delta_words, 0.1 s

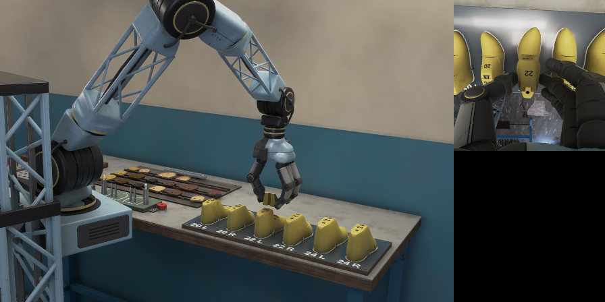R 142 479 1500, 1 100 0, 85 -1 -53, 33, tips 0 -31 176, 30 35 178, 0 25 179, -30 35 178. Base. Camera 594, 1 23 97, 100 -3 0

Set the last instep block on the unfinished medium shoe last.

R left 1 down 6 near 1 tipaway 1 close 15t500507498i500500500m500488497r500500500 B500500500
